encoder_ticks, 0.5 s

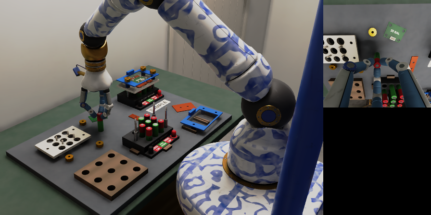R joints -24 42 -31 92 26 53 105, 565 29 84, 0 0 -100, -51 -86 0, 16, tips 0 -16 147, 14 8 147, -14 8 147. Torso joints 516. Base. Camera -161 666 630, 53 -70 -48, -79 -61 2
1770,2528,1698,3097,2342,2652,3243,16,0,-16,147,14,8,147,-14,8,147,516,0,0,2048

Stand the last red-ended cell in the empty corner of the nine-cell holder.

1765,2513,1691,3095,2334,2668,3248,0,0,6,133,-14,-8,126,14,-7,126,516,0,0,2048
